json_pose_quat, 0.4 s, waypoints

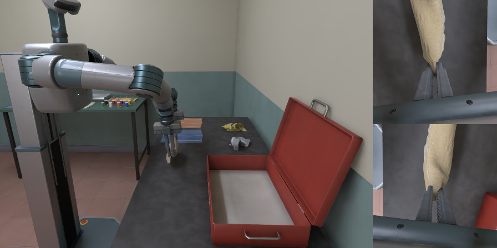R 535 -9 85, 8 4 -100, 100 0 8, 10. L 536 188 84, 8 -4 -100, -100 0 -8, 8. Base. Camera 665 -1166 625, -4 95 -31, 100 4 -1
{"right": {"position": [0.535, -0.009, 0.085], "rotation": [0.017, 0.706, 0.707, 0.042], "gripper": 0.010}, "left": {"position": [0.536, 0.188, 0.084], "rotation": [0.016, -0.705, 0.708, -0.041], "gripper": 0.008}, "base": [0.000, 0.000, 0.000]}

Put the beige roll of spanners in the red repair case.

{"right": {"position": [0.593, -0.009, 0.173], "rotation": [0.063, 0.701, 0.705, 0.085], "gripper": 0.005}, "left": {"position": [0.593, 0.188, 0.171], "rotation": [0.063, -0.702, 0.704, -0.088], "gripper": 0.004}}
